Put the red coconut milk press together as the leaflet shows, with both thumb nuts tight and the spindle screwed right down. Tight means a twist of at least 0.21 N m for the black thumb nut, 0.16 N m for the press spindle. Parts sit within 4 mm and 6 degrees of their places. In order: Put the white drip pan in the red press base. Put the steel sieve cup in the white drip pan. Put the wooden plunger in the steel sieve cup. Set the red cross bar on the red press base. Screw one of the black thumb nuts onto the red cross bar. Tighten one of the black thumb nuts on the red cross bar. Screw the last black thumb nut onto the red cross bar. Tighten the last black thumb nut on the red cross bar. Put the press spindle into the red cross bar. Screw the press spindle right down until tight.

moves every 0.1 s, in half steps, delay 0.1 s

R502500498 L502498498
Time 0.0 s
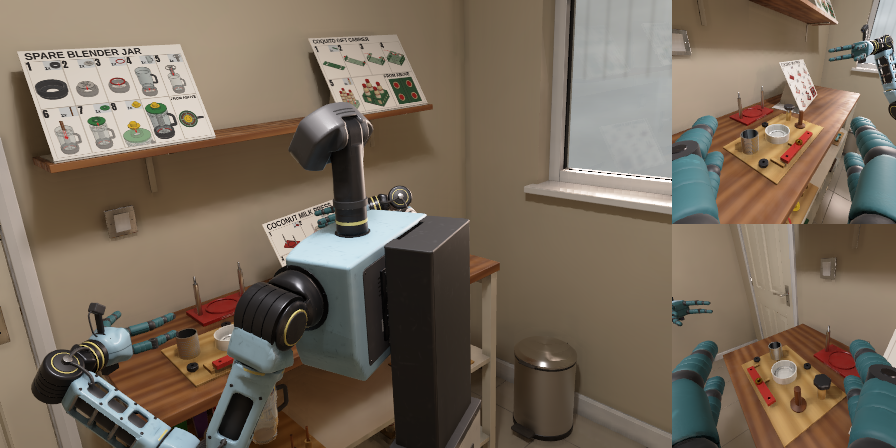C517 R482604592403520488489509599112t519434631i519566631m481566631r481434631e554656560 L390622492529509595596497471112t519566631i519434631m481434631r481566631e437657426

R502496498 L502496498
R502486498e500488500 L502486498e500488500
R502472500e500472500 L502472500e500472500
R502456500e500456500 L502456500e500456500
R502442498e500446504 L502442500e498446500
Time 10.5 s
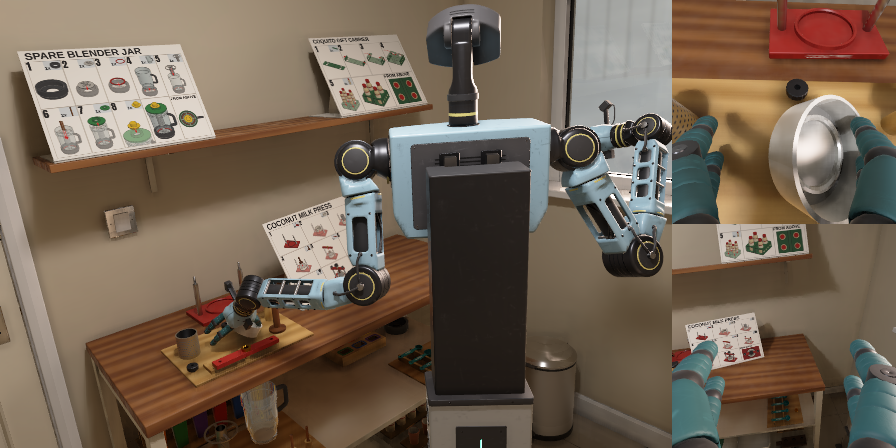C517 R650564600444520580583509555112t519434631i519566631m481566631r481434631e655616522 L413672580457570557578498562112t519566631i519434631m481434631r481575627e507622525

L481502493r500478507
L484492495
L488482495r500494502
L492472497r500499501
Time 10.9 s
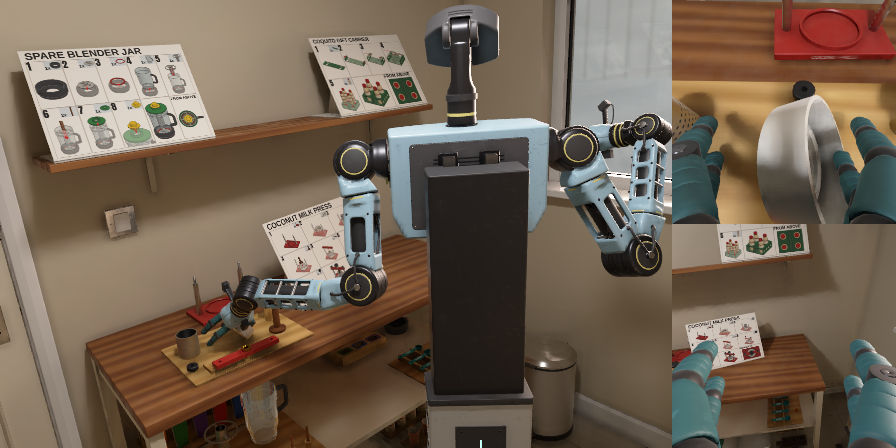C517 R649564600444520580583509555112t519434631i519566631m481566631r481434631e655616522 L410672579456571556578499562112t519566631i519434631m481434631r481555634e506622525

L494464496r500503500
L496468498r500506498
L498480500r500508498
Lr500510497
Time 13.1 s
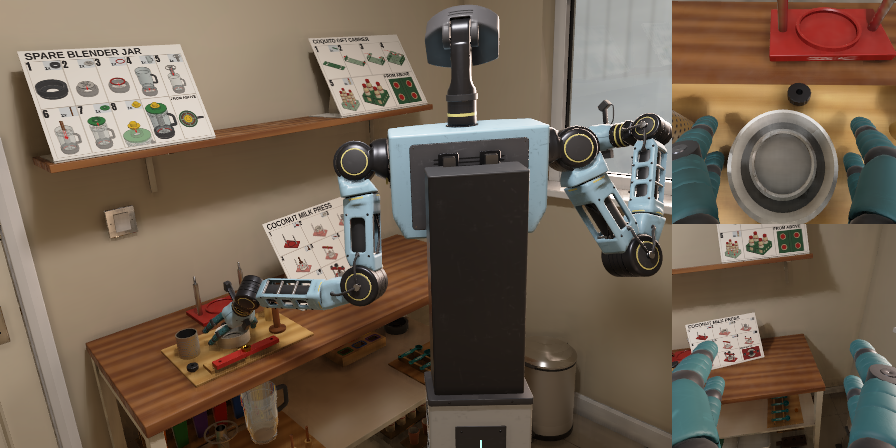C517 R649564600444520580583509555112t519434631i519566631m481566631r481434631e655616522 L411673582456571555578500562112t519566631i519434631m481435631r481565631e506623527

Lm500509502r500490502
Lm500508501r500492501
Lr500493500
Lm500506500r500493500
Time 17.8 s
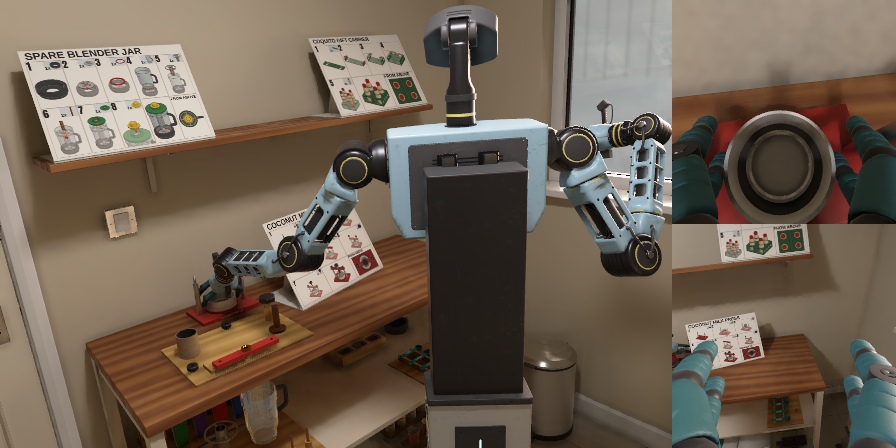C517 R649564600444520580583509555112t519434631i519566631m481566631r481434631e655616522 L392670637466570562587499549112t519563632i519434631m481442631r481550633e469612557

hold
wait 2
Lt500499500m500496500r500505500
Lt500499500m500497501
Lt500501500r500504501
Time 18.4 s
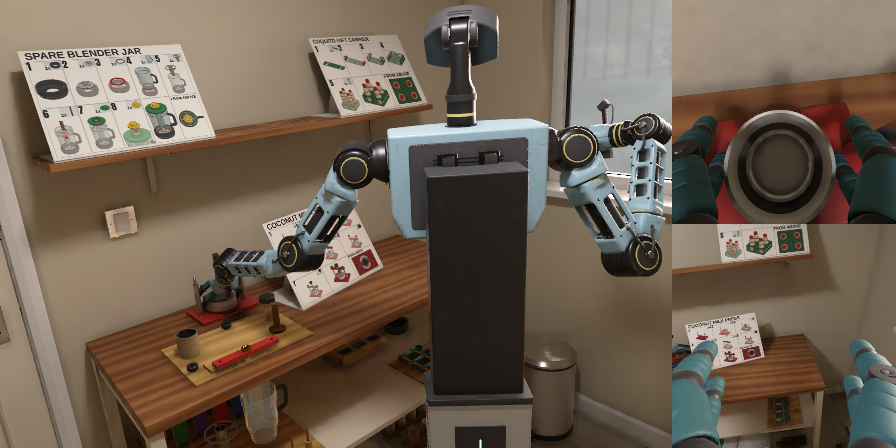C517 R649564600444520580583509555112t519434631i519566631m481566631r481434631e655616522 L392671637466570562587499549112t519562632i519434631m481442631r481551633e469612557

Lm500498500r500504500
Lr500505500
Lt500502499m500501500r500507499
Lm500501500
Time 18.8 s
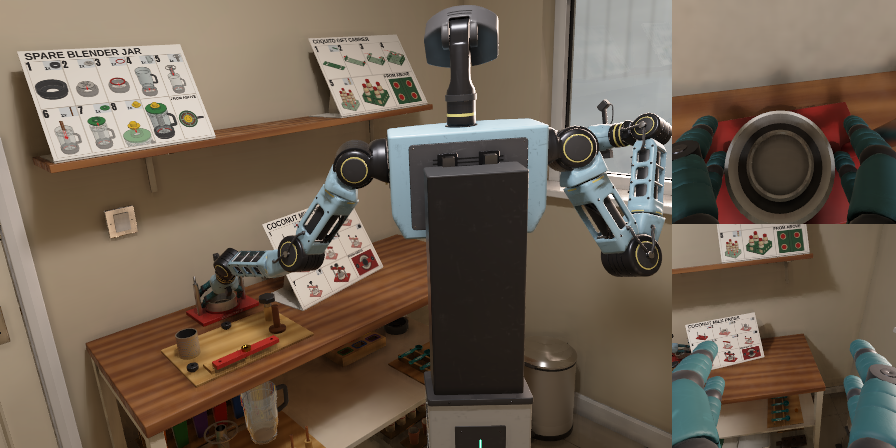C517 R649564600444520580583509555112t519434631i519566631m481566631r481434631e655616522 L392671637466571562587499549111t519561633i519434631m481438632r481557633e469612557

hold
hold
Lm500499500r500503500
Lr500504499
Lr500505499
Lr500506498
Lr500507498
Lr500508497
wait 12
L502500498t500499498i500505500m500502499r500500498
L498494494
L498472494i500505500
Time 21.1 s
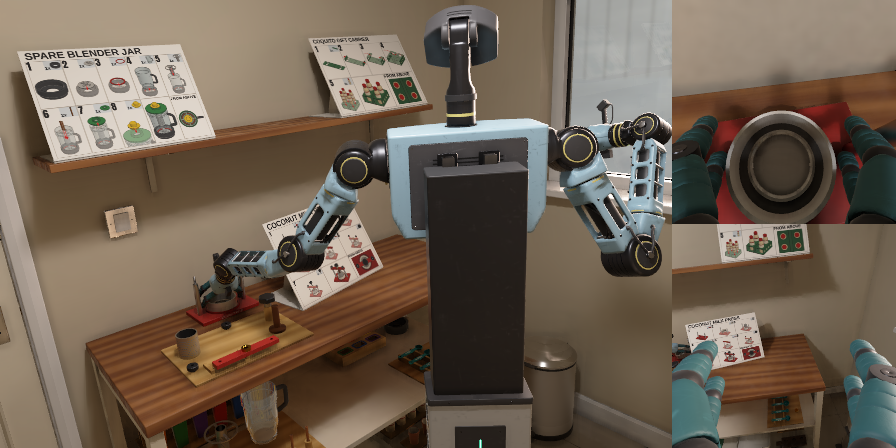C517 R649564600444520580583509555112t519434631i519566631m481566631r481434631e655616522 L392671637466571562587500549110t519561632i519435631m481438631r481561633e469612557

L498442494t500498500i500505501m500505501r500496500
L499404492t499500500i500501500m500500501r500499500e504506474
L503378488m500499500e504506468
L510362473500496500500t500501500r500501500e509510459
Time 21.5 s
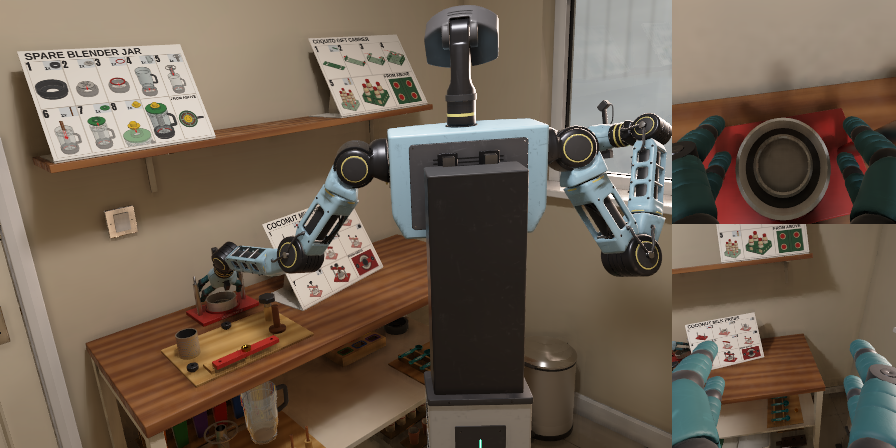C517 R649564601444520580583509555112t519434631i519566631m481566631r481434631e655616522 L392661637466571562587500549103t519559631i519440632m481441632r481559631e469613553

L521364454500490502500e514514451
L532388421502484502500e535524435
L542422392502478502500e556530421
L542464368504474502500e576534414
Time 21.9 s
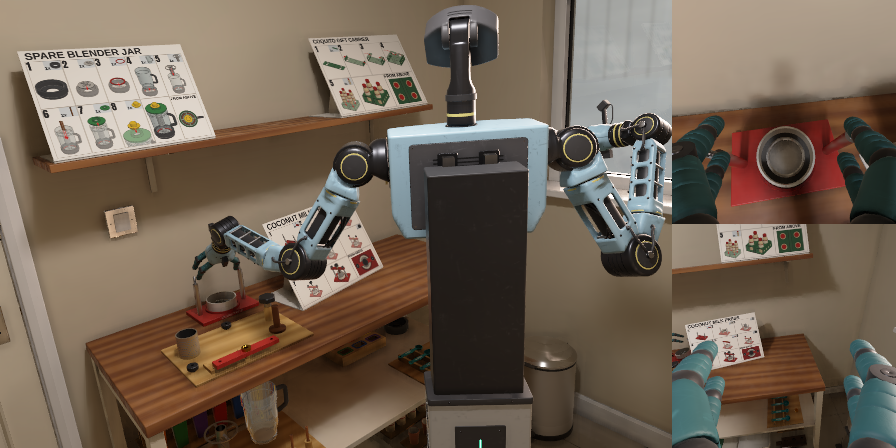C517 R649564601444520580583509555112t519434631i519566631m481566631r481434631e655616522 L394643631463570561585500552104t519560631i519440631m481440631r481560631e471615547

L537496357504470502500e588530413
L519518350504468502500e588522421
L501528350502466502500e579514430
L478532349502466504500e564506441
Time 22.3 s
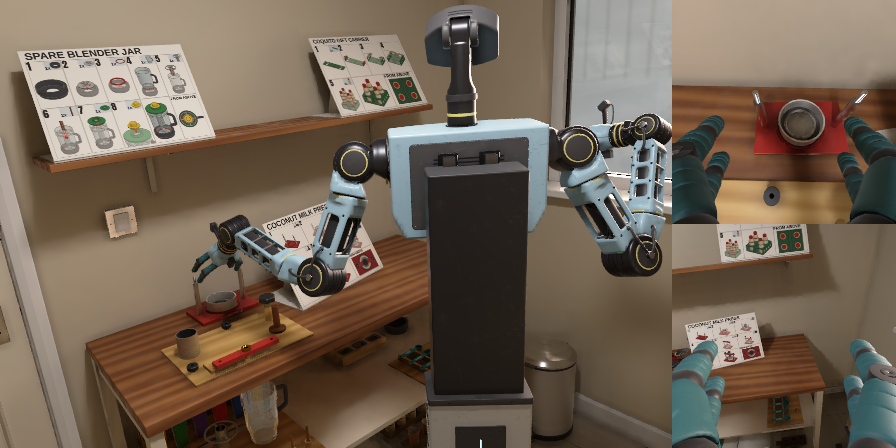C517 R649564600444520580583509555112t519434631i519566631m481566631r481434631e655616522 L399639609453568556576500565104t519560631i519440631m481440631r481560631e484620533

L462534350502466504500e546500450
L449534353502468504500e529494458
L443532360500470502500e513490465
L442528374500476502500e500488470
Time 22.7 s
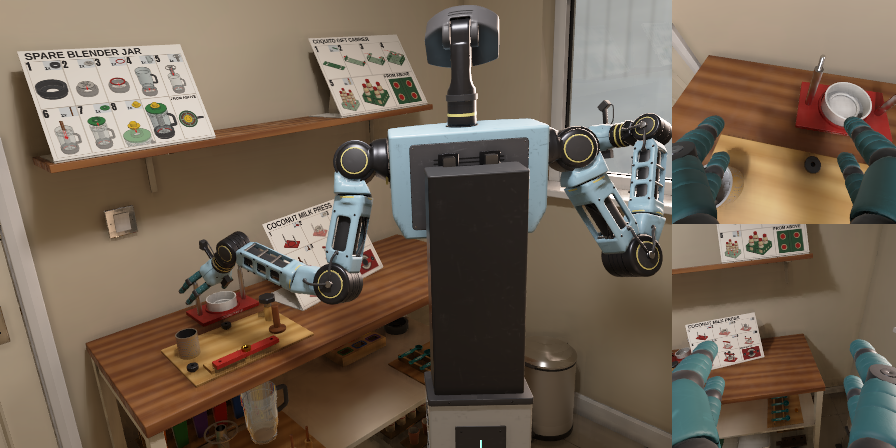C517 R649564600444520580583509555112t519434631i519566631m481566631r481434631e655616522 L394644586442566548563499577104t519560631i519440631m481440631r481560631e492620524

L446522394500480502500e492490477
L460514429
hold
hold
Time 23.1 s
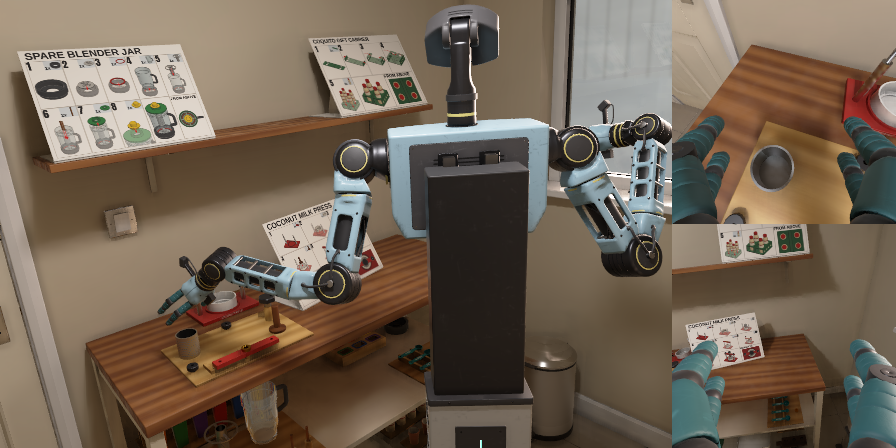C517 R649564600444520580583509555112t519434631i519566631m481566631r481434631e655616522 L385648568437566541554499584104t519560631i519440631m481440631r481560631e491619519

hold
hold
hold
L500526500t500488500i500511500m500512500r500489500
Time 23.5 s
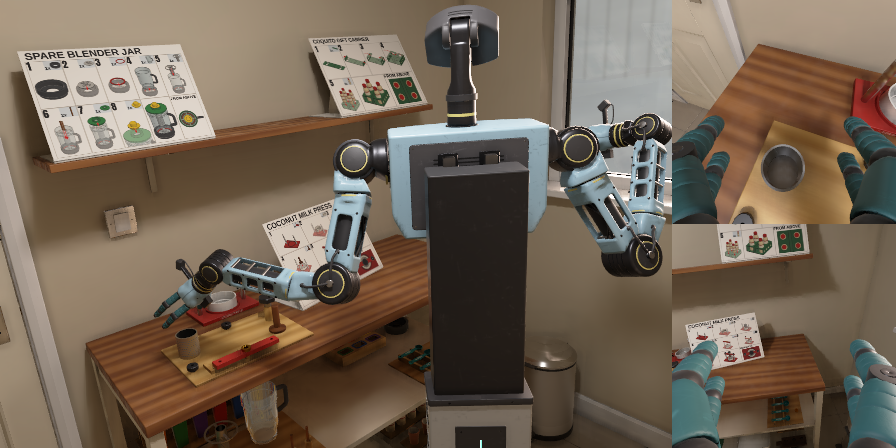C517 R649564600444520580583509555112t519434631i519566631m481566631r481434631e655616522 L384648566436566540553500585104t519560631i519440631m481440631r481560631e491618519

L500552500
L500572500t500488500i500511500m500512500r500489500
L500578500t500495500i500503500m500505500r500496500
L500568500t500496500i500504500m500505500r500496500
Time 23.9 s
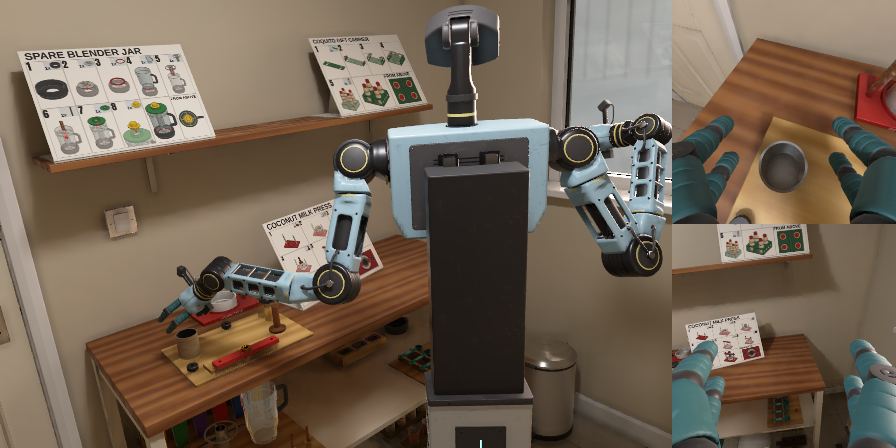C517 R649564600444520580583509555112t519434631i519566631m481566631r481434631e655616522 L383655566436566540553500585083t519549631i519449631m481450631r481550631e491619520

L500552498i500504500r500496500e501504514
L502532498e503504512
L502516500t500498500i500501500m500502500r500499500e503504508
Lt500495500i500506500m500508500r500493500
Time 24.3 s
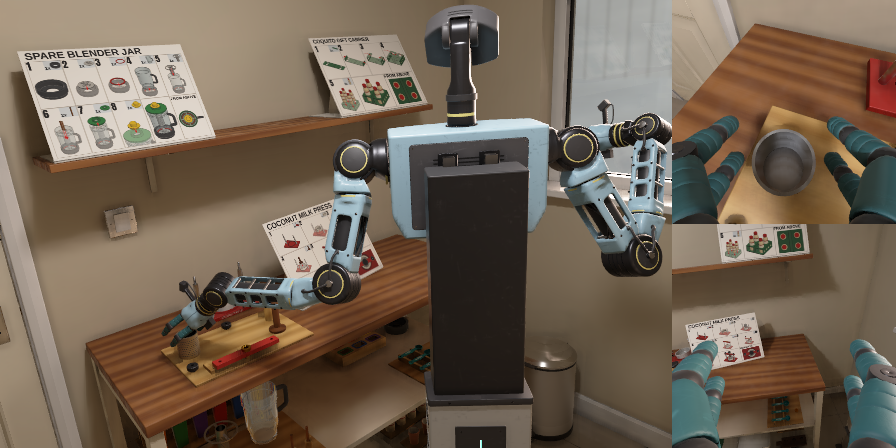C517 R649564600444520580583509555112t519434631i519566631m481566631r481434631e655616522 L383664566436566540553500585076t519545631i519453631m481454631r481546631e491619521

Lt500501500i500501500m500501500r500499500
Lt500501500m500499500
Lt500503500
hold
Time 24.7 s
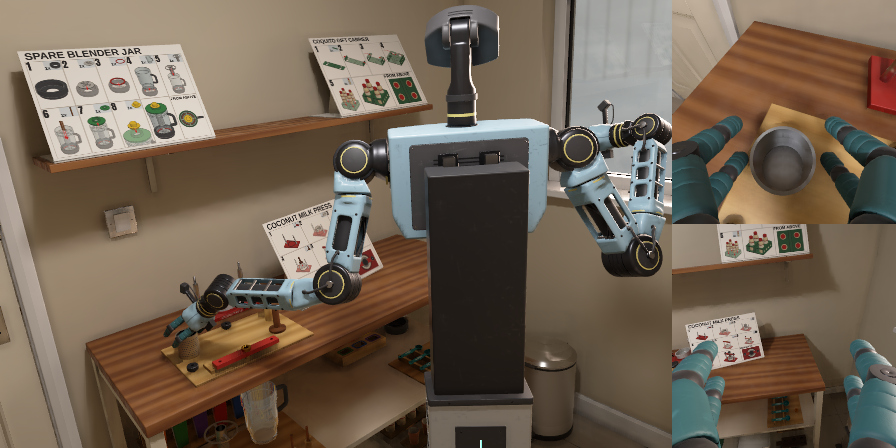C517 R649564600444520580583509555112t519434631i519566631m481566631r481434631e655616522 L384665566436566540553500585073t519544631i519455631m481457631r481544631e491620522

L498498500
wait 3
Lm500508500r500493500
Lm500517500r500483500
Lr500483500
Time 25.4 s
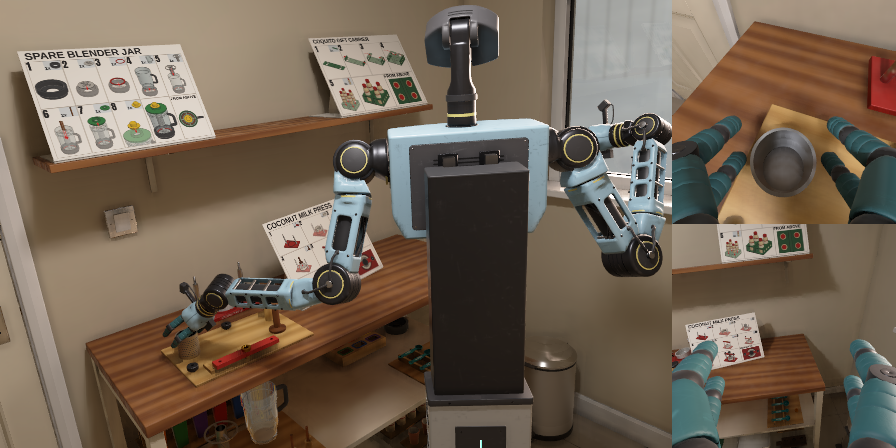C517 R649564600444520580583509555112t519434631i519566631m481566631r481434631e655616522 L383665566436566540553500585074t519545631i519455631m481458631r481542631e491620522

Lm500515500r500485500
Lm500515499r500484499
Lm500516499r500483498
Lm500515498
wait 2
L502476504
L503450514500502500500
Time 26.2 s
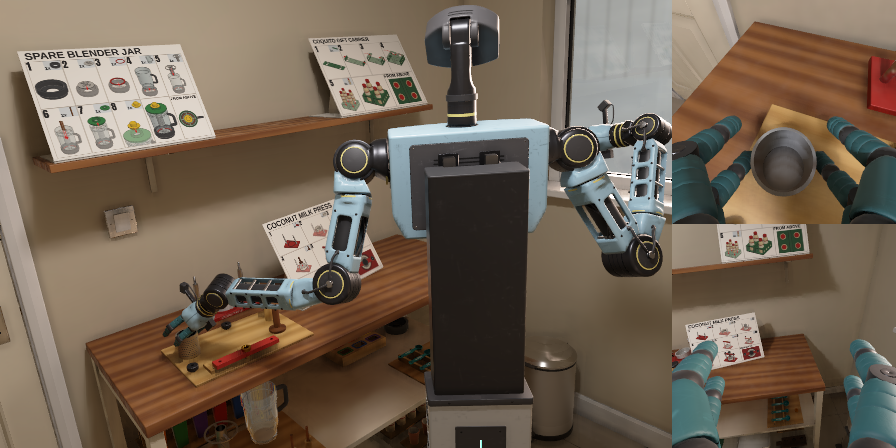C517 R649564600444520580583509555112t519434631i519566631m481566631r481434631e655616522 L383665566436566540553500585074t519545631i519455631m481465632r481534633e491619522

L511422539500510502500
L519408569500518502500
L527406594500528500500e480494504
L532408610500536500500e466492507
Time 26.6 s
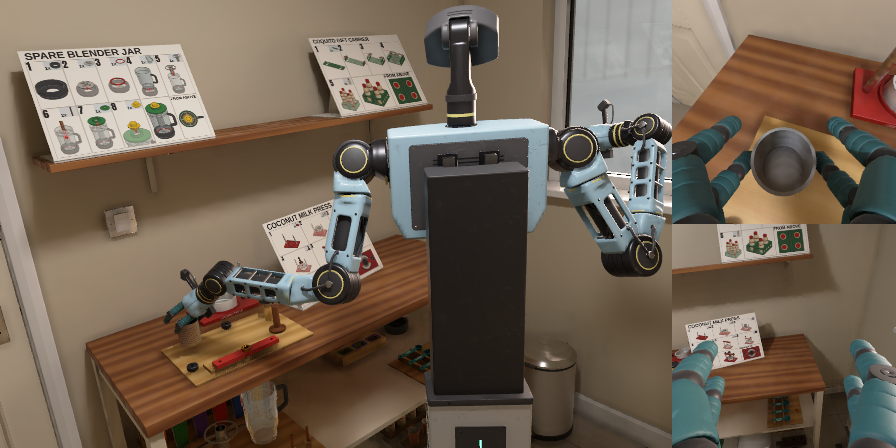C517 R649564600444520580583509555112t519434631i519566631m481566631r481434631e655616522 L385655571437565542556500583074t519545631i519455631m481465632r481534633e491619521

L533412618500542500500e455490509
L533416622500546500500e445486512
L534418624502546500500e439484521
L536420624502544500500e436482527
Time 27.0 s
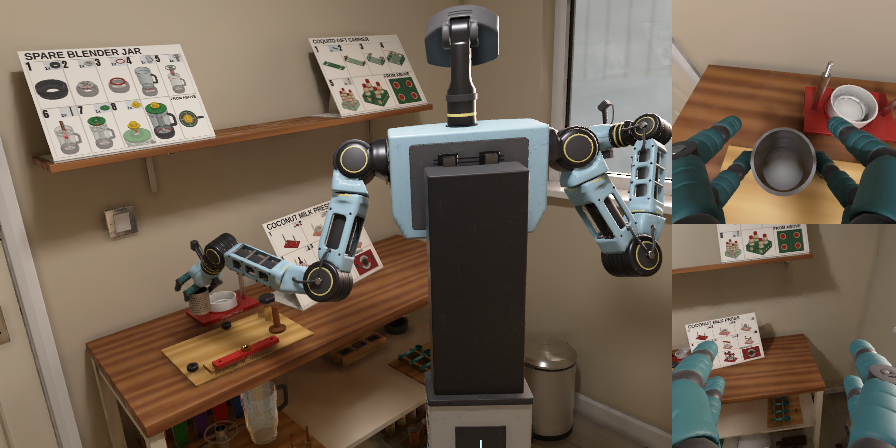C517 R649564600444520580583509555112t519434631i519566631m481566631r481434631e655616522 L390641589447566554572501569074t519545631i519455631m481465632r481534633e485618522

L533428614502536500500e440484533
L529438596500528500500e448486534
L521456565500518500500
hold
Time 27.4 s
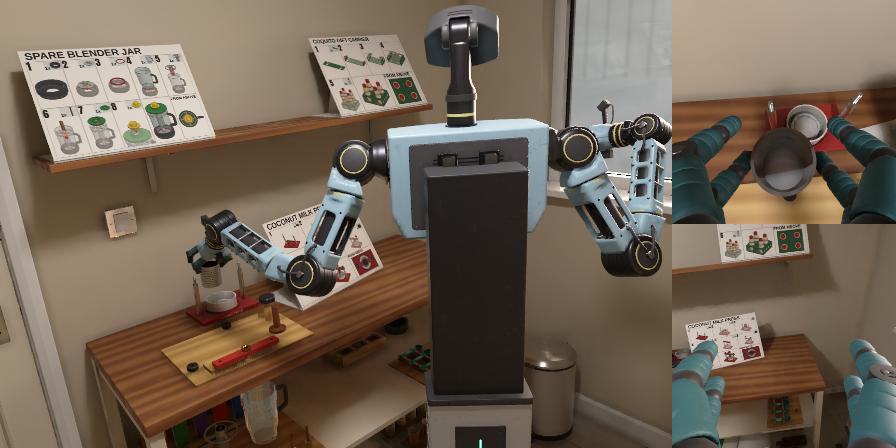C517 R649564600444520580583509555112t519434631i519566631m481566631r481434631e655616522 L396629608460566564585500553074t519545631i519455631m481465632r481534633e476615527

L505488512
L502496502
hold
hold
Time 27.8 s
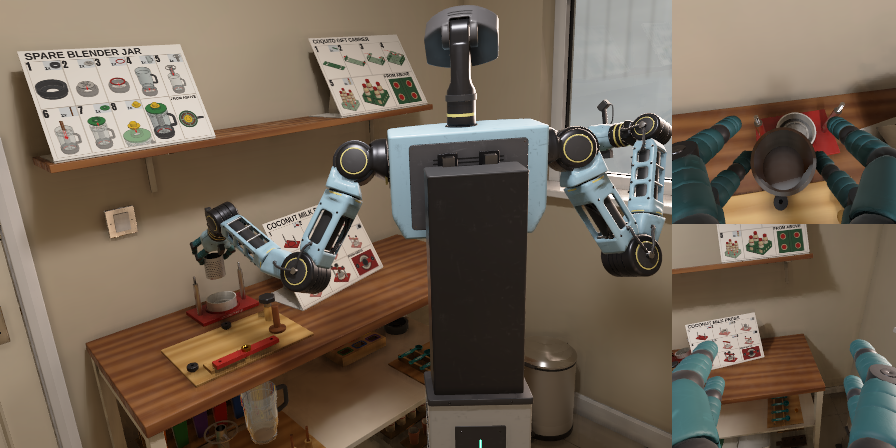C517 R649564600444520580583509555112t519434631i519566631m481566631r481434631e655616522 L398627612462566565587501549074t519545631i519455631m481465632r481534633e473615529

L494498527
L488498555
L480498584
L476500600e459482571
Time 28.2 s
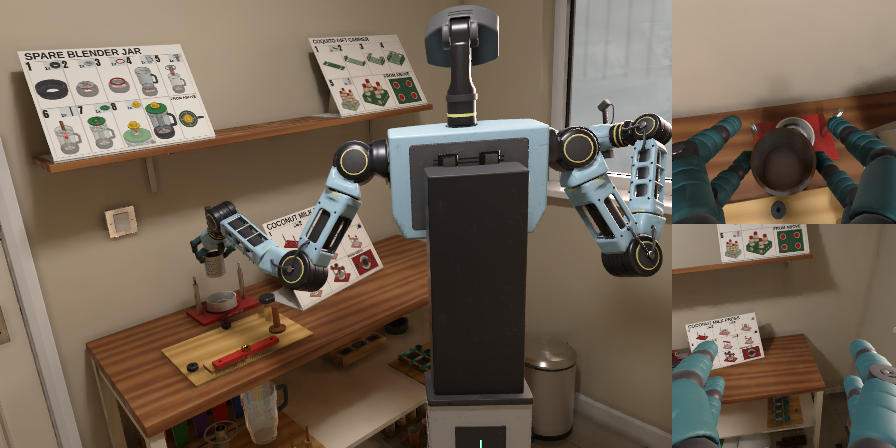C517 R649564600444520580583509555112t519434631i519566631m481566631r481434631e655616522 L397627617463566566587500549074t519545631i519455631m481465632r481534633e472614531

L476508604502500500500e462482579
L477522596e472482574
L485550565e490494551
L493580535e506504530
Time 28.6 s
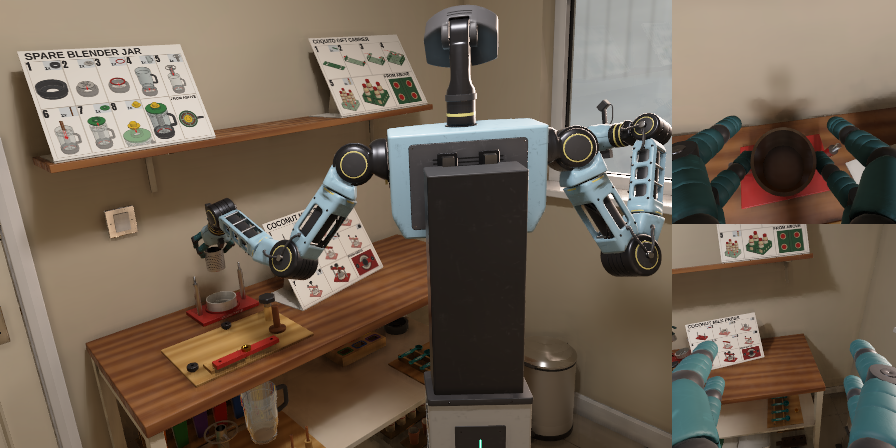C517 R649564601444520580583509555112t519434631i519566631m481566631r481434631e655616522 L393629634463566566587500549074t519545631i519455631m481465632r481534633e466611543

L499602510e517512513
L502612500e519514509
L504612496e517512511
L504606496e515510513
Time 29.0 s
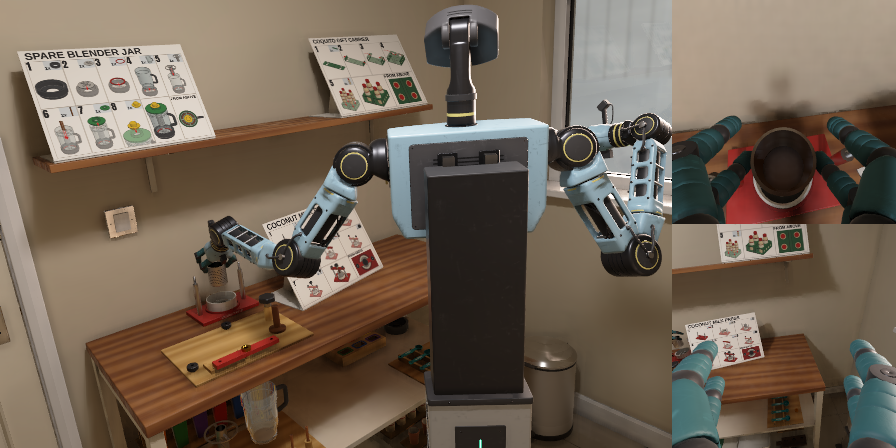C517 R649564600444520580583509555112t519434631i519566631m481566631r481434631e655616522 L392645637463565566587500549074t519545631i519455631m481465632r481534633e467612547

L504586498
L502562498
L504542498
L502528496
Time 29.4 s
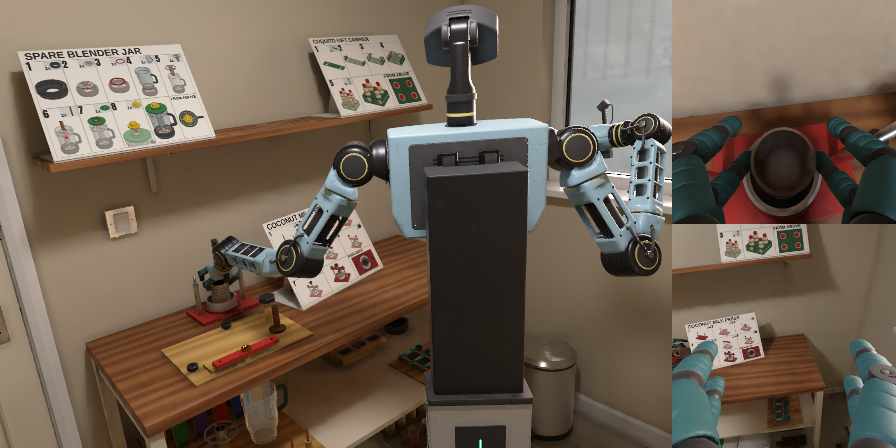C517 R649564601444520580583509555112t519434631i519566631m481566631r481434631e655616522 L392659637463565566587500549074t519545631i519455631m481465632r481534633e469613549

L502516496
hold
hold
hold
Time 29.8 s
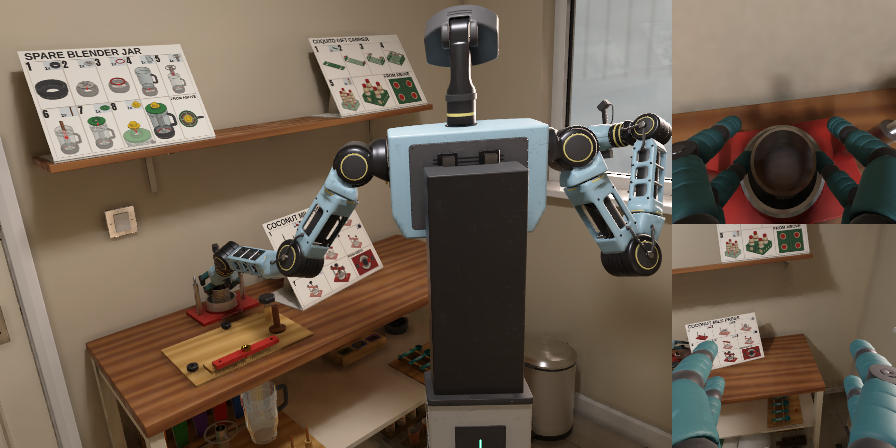C517 R649564601444520580583509555112t519434631i519566631m481566631r481434631e655616522 L392662637463565566587500549074t519545631i519455631m481465632r481534633e469613550

hold
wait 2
L502496496
hold
hold
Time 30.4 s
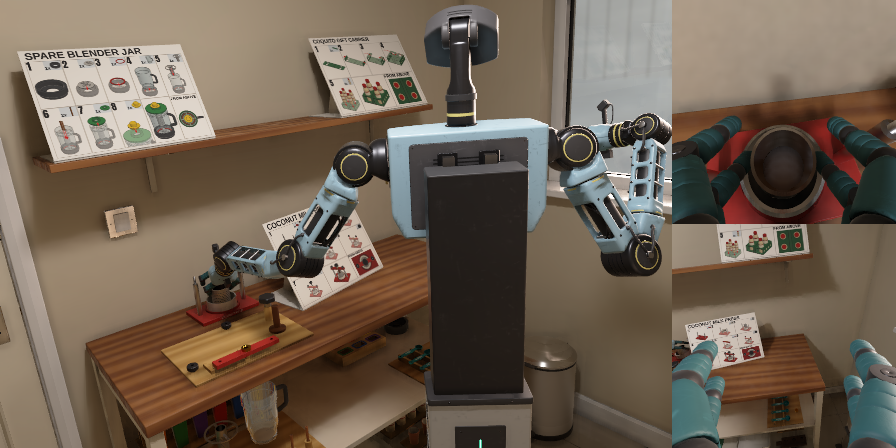C517 R649564601444520580583509555112t519434631i519566631m481566631r481434631e655616522 L392662637463565566587500549074t519545631i519455631m481465632r481534633e469613550

hold
Lm500492500r500508500
Lm500485499r500515499
Lm500481498r500519498
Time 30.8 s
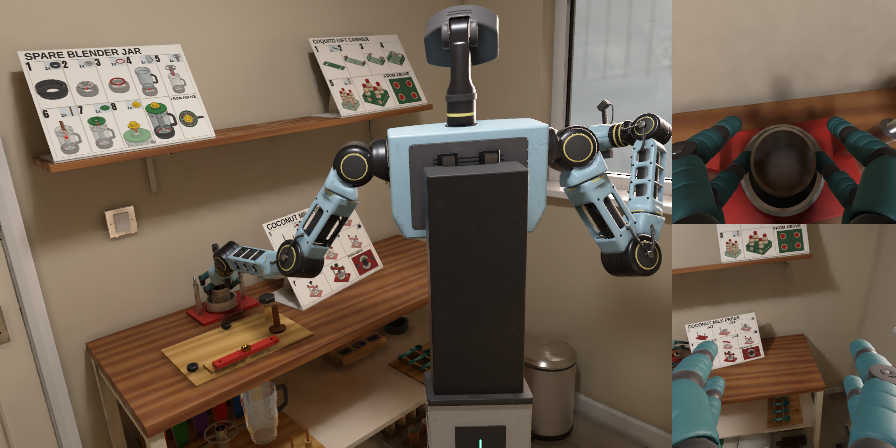C517 R649564601444520580583509555112t519434631i519566631m481566631r481434631e655616522 L392662636463565566587500549074t519545631i519455631m481463632r481536633e469613549

Lm500489499r500512499
Lm500500499r500500499
Lm500506500r500494500
Lm500507500
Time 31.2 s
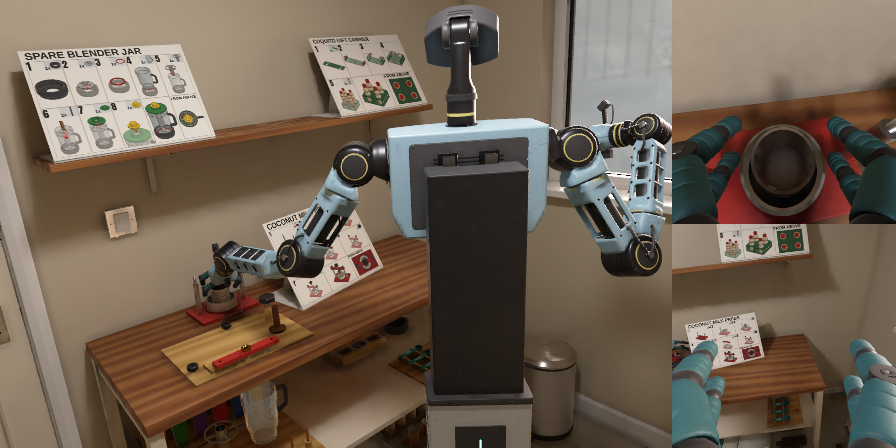C517 R649564600444520580583509555112t519434631i519566631m481566631r481434631e655616522 L392661636463565566587500549074t519545631i519455631m481451631r481548631e469613549

Lr500496500
hold
hold
L502474498t500496500i500504500m500505500r500496500
L506448496t500487500i500519499m500519499r500482499
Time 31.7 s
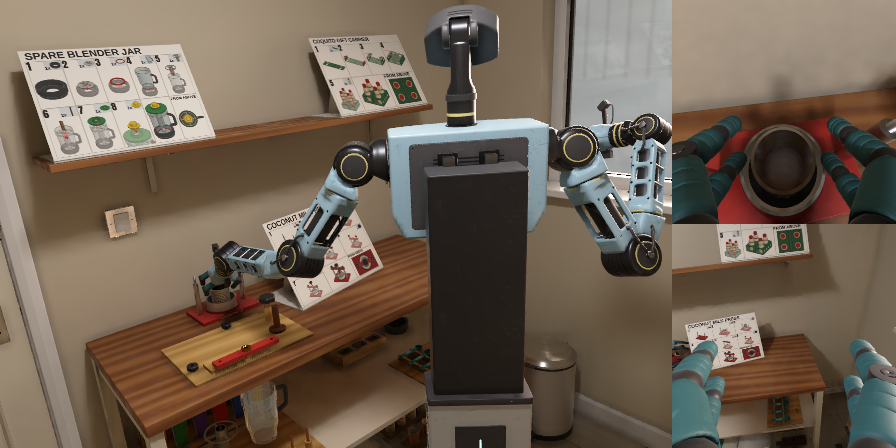C517 R649564601444520580583509555112t519434631i519566631m481566631r481434631e655616522 L392661636463565566587500549074t519545631i519455631m481457631r481544631e469613549

L528428476498502500500t500495500i500507500m500508500r500493500e515512459
L555424454498506498500t500501500i500498500m500496500r500503500e531520433
L583436429498508498500t500506500i500492500r500509500e549524410
L600450414498512498500e562520395
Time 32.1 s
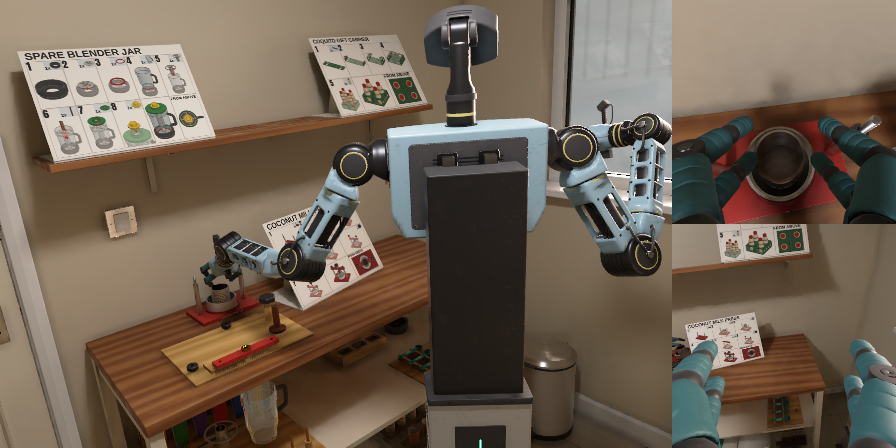C517 R649564601444520580583509555112t519434631i519566631m481566631r481434631e655616522 L396652634463566566588500548058t519539631i519464631m481466631r481535631e471615544

L611466405496514498500e570514388
L615478401496516496500e576504388
L617486401496516496500e580494390
L617488401496516496500e584484391
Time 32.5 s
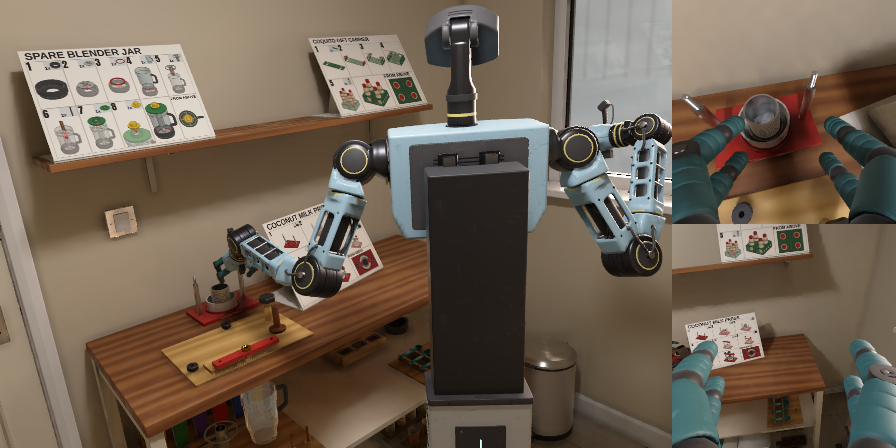C517 R649564600444520580583509555112t519434631i519566631m481566631r481434631e655616522 L412646619468567567590501543068t519543631i519458631m481458631r481542631e481618527

L617490401496516496500e590474395
L615490403496516496500e593464401
L606492412496512496500
L591494425496510498500
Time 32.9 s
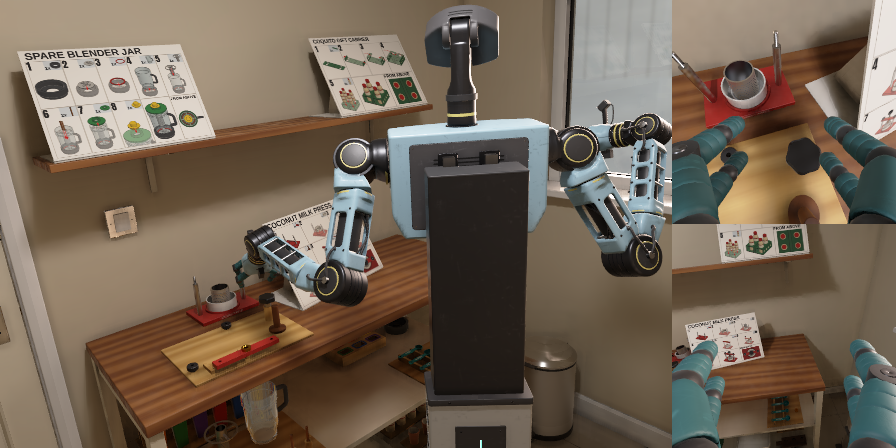C517 R649564600444520580583509555112t519434631i519566631m481566631r481434631e655616522 L430644603474569567594500535069t519543631i519458631m481458631r481542631e495615509

L560496449
hold
hold
L502502498500502498500
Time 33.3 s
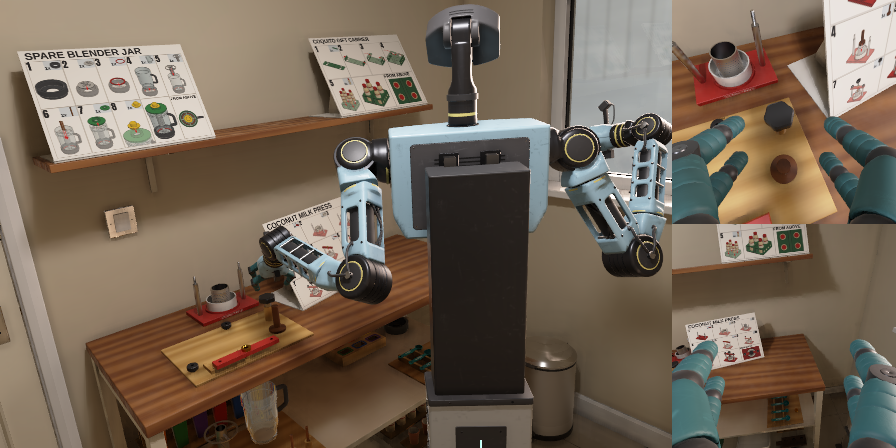C517 R650564600444520580583509555112t519434631i519566631m481566631r481434631e655616522 L442643593477570567595501532069t519543631i519458631m481458631r481542631e506609500

hold
hold
hold
L500526500t500488500i500511500m500511500r500489500
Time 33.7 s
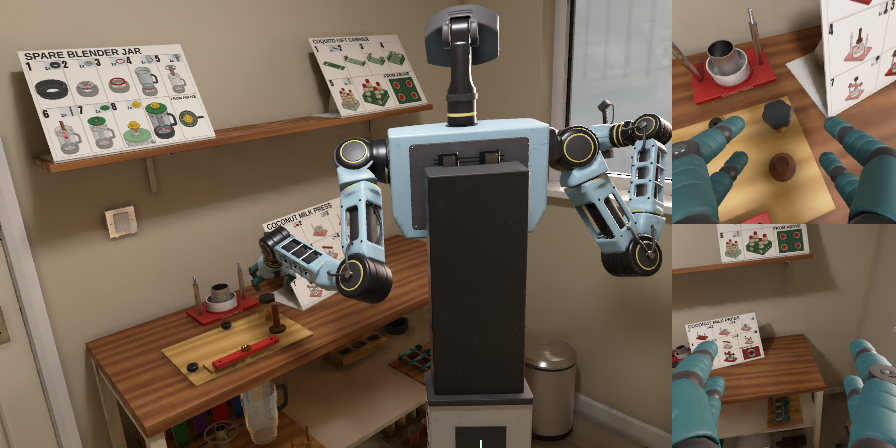C517 R649564600444520580583509555112t519434631i519566631m481566631r481434631e655616522 L442643593478571567595500531069t519543631i519458631m481458631r481542631e506609499

L498554500r500488500
L498574500t500488500i500511500m500511500r500488500
L498578500t500493500i500511500m500512500r500489500e511512515
L500568500t500496499i500506499m500506499r500494499
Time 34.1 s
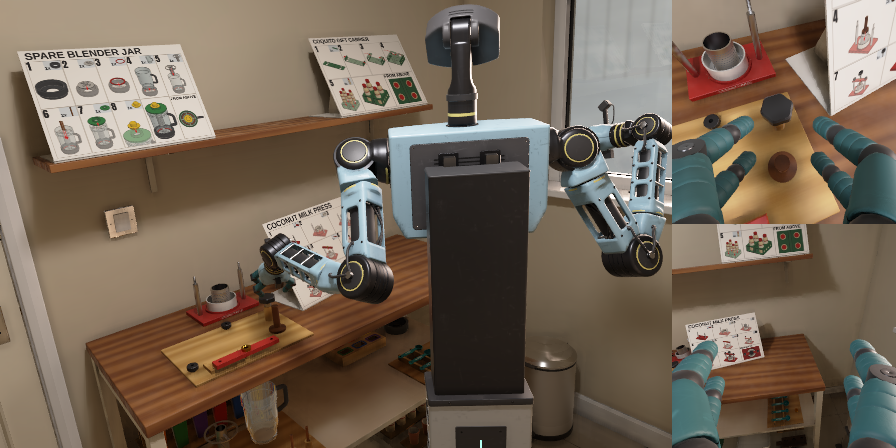C517 R649564600444520580583509555112t519434631i519566631m481566631r481434631e655616522 L442649593478571567595500531048t519531631i519467631m481467631r481532631e506609500

L500554500t500495500i500505500m500504500r500496500
L500532500t500496499i500504499m500504499r500496499
L500516498t500494499i500509498m500509498r500491498
Lt500498499i500503499m500503499r500497499
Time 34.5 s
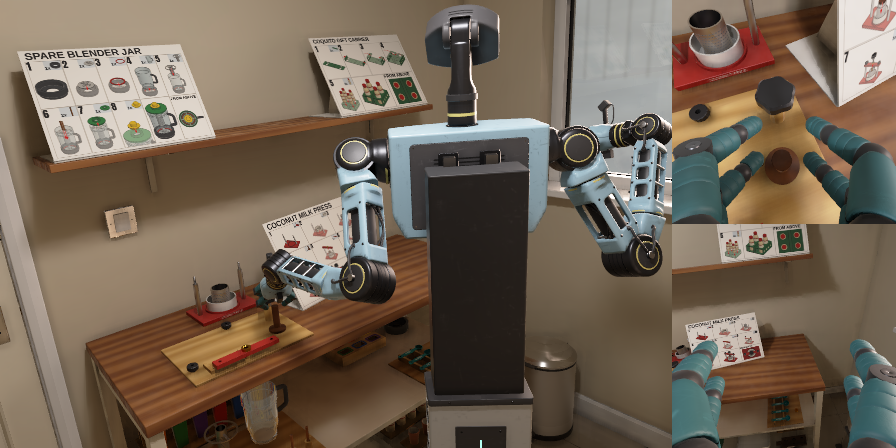C517 R649564600444520580583509555112t519434631i519566631m481566631r481434631e655616522 L442659593478570568595500531036t519526631i519474631m481473631r481526631e507611502

Lt500495499i500508498m500508498r500493498
Lt500502501i500497501m500497501r500503501
hold
hold
hold
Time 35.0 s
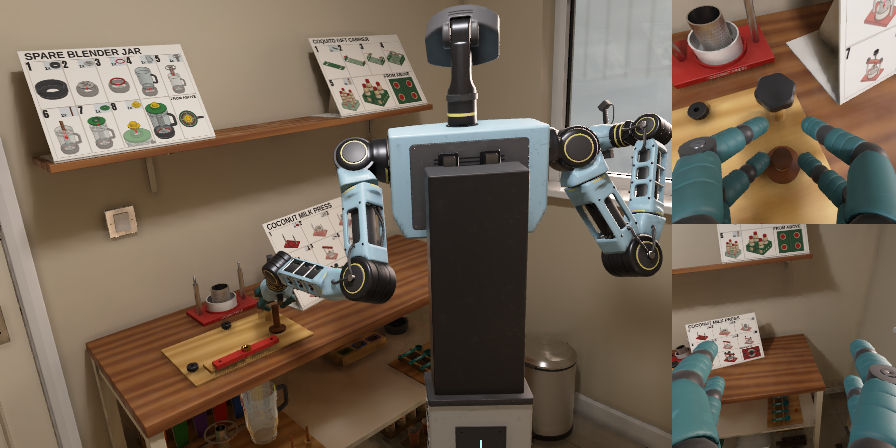C517 R649564600444520580583509555112t519434631i519566631m481566631r481434631e655616522 L442660593478571567595500531029t519523631i519478630m481478630r481522630e508611502

L498502502
hold
hold
hold
hold
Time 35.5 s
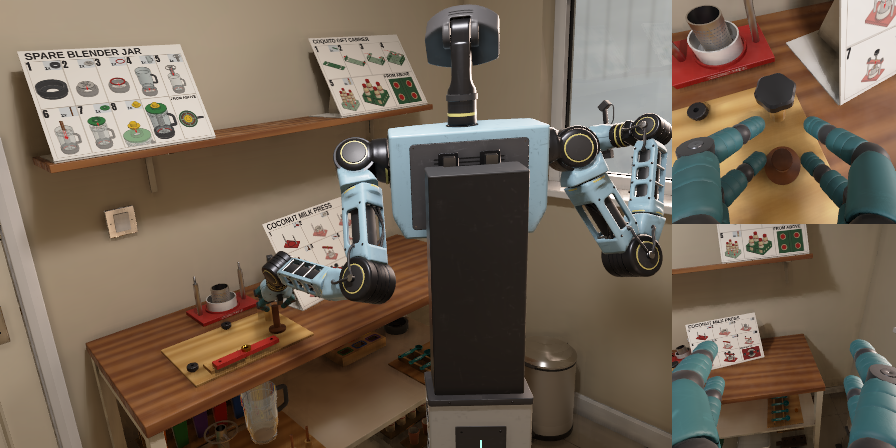C517 R649564600444520580583509555112t519434631i519566631m481566631r481434631e655616522 L442660593478571567595500531033t519525631i519476631m481476631r481524631e507611502

L498500500
L496498502
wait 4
Lm500508502r500491501
Lm500511500r500489500
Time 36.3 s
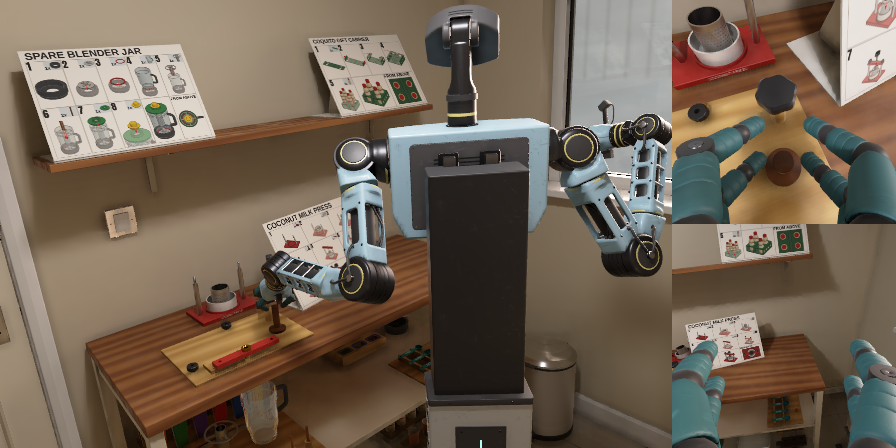C517 R649564600444520580583509555112t519434631i519566631m481566631r481434631e655616522 L442660593478571567595500531033t519525631i519476631m481476631r481524631e507611502

Lm500511499r500489499
Lm500514497r500487498
Lm500514496r500487497
Lm500514496
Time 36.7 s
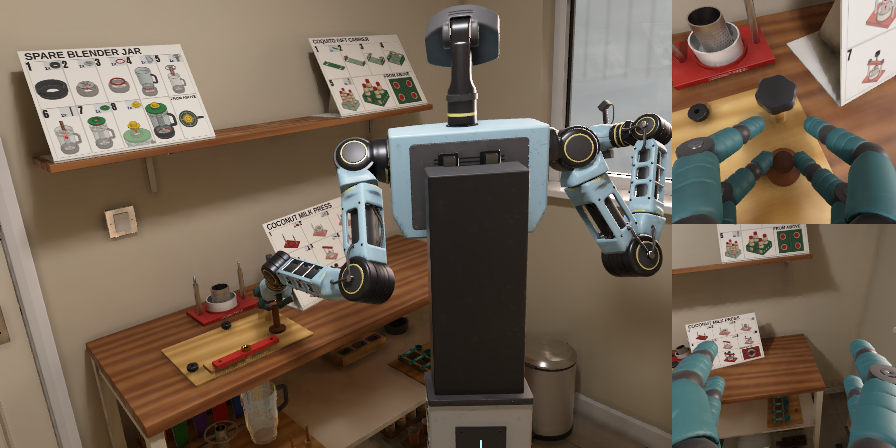C517 R649564600444520580583509555112t519434631i519566631m481566631r481434631e655616522 L442660593478571567595500531033t519525631i519476631m481484632r481516631e507611503

hold
hold
hold
L494472500
L484444499
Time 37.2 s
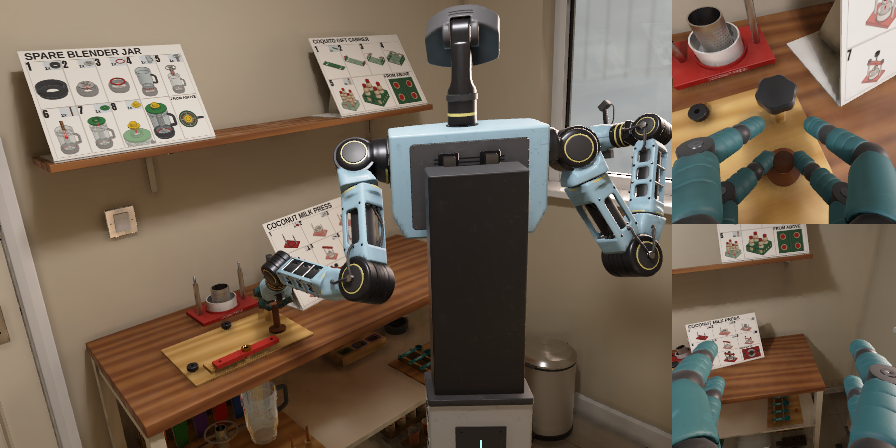C517 R649564600444520580583509555112t519434631i519566631m481566631r481434631e655616522 L442659593478571567595500531033t519525631i519476631m481484632r481515632e507611502

L450416500500496500500
L414408503500492498500e429502509
L383408513500488500500
L368414526500484500500
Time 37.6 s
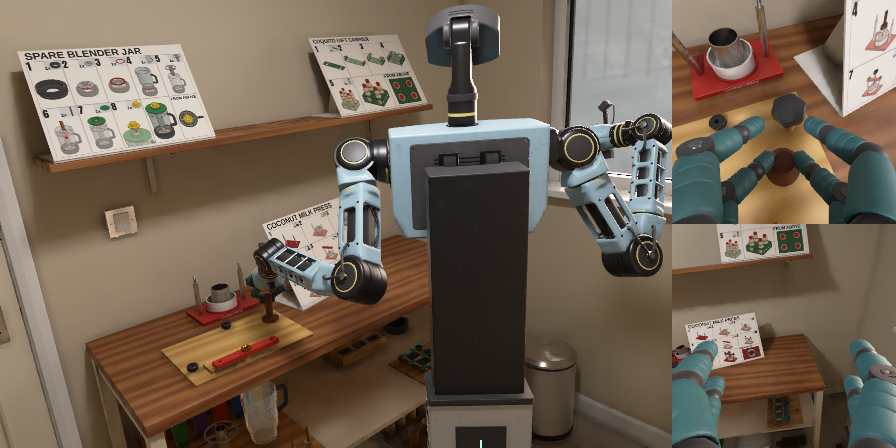C517 R650564600444520580583509555112t519434631i519566631m481566631r481434631e655616522 L436649593477571567595500532033t519525631i519476631m481485632r481515632e501610502

L370418552500482500500
L382420577500482500500
L399420602500482502500
L417422617500482502500e392492607
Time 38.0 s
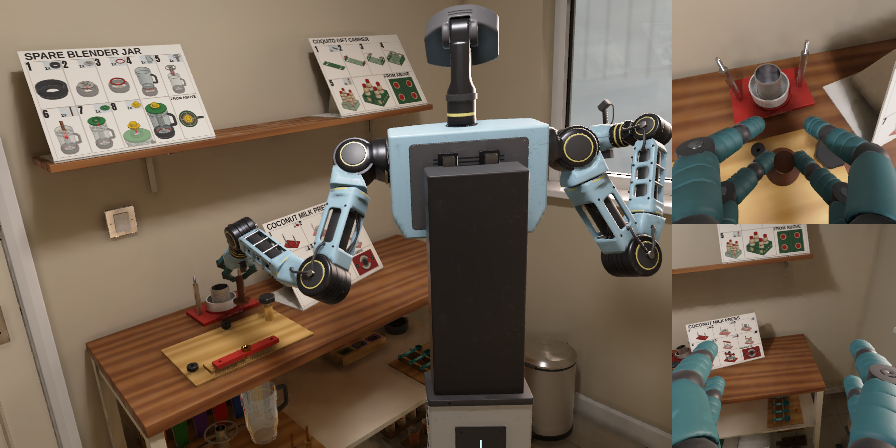C517 R649564600444520580583509555112t519434631i519566631m481566631r481434631e655616522 L415636601473571565592499540033t519525631i519476631m481485632r481515633e482611511

L435428619500484502500e406486605
L450438606500488502500e425482596
L469456573e451484564
Le477490534
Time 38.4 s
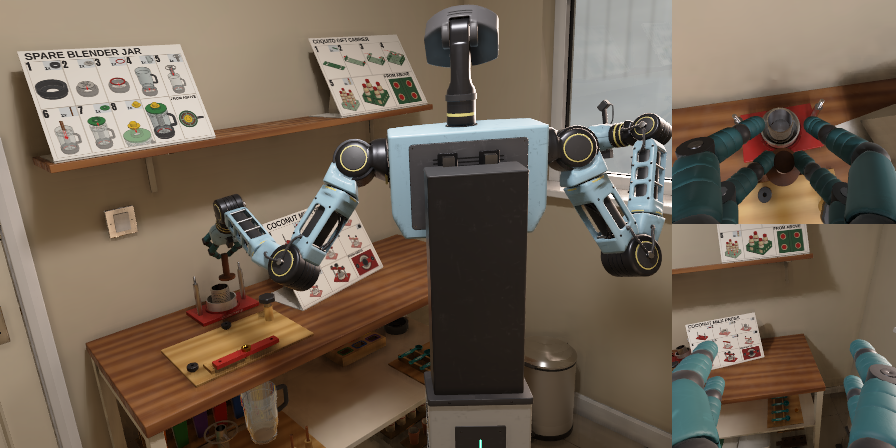C517 R649564600444520580583509555112t519434631i519566631m481566631r481434631e655616522 L403624619467571562588499547033t519525631i519476631m481485632r481515633e466609528

L497490512502498502500
hold
L502498500
hold
